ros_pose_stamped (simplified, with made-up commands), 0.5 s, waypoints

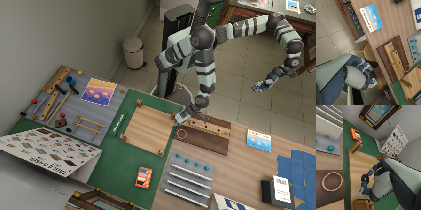R 389 -315 134, 2 -2 -100, -14 -99 2, 10, tips 15 23 91, 15 54 92, 5 38 55, -8 35 49. L 474 141 244, -32 -91 -27, -39 -14 91, 20, tips 12 -23 105, 18 -55 105, 3 -55 105, -10 -56 102. Base. Camera 526 -590 962, -33 26 -91, 55 83 3
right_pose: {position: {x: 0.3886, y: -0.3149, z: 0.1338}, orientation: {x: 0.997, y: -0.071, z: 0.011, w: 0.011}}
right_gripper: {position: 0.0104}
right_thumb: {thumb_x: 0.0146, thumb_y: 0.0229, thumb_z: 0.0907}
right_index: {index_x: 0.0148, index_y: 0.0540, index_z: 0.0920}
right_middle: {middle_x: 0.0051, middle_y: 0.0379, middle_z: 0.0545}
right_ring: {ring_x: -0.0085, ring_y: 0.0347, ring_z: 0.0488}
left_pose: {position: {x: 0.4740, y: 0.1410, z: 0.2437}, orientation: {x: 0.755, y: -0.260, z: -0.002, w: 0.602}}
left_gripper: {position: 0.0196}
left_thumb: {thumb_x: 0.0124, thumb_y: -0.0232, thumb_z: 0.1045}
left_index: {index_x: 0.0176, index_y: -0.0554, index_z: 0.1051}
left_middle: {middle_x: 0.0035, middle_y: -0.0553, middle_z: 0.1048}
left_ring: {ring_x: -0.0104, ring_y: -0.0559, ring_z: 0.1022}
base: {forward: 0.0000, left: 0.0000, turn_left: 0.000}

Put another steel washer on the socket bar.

right_pose: {position: {x: 0.3722, y: -0.2619, z: 0.0758}, orientation: {x: 0.998, y: -0.058, z: 0.012, w: 0.008}}
right_gripper: {position: 0.0000}
right_thumb: {thumb_x: 0.0151, thumb_y: 0.0271, thumb_z: 0.0888}
right_index: {index_x: 0.0157, index_y: 0.0484, index_z: 0.0898}
right_middle: {middle_x: 0.0052, middle_y: 0.0379, middle_z: 0.0545}
right_ring: {ring_x: -0.0084, ring_y: 0.0347, ring_z: 0.0487}
left_pose: {position: {x: 0.4741, y: 0.1412, z: 0.2440}, orientation: {x: 0.755, y: -0.260, z: -0.002, w: 0.602}}
left_gripper: {position: 0.0191}
left_thumb: {thumb_x: 0.0123, thumb_y: -0.0232, thumb_z: 0.1045}
left_index: {index_x: 0.0176, index_y: -0.0556, index_z: 0.1051}
left_middle: {middle_x: 0.0035, middle_y: -0.0547, middle_z: 0.1049}
left_ring: {ring_x: -0.0105, ring_y: -0.0557, ring_z: 0.1022}
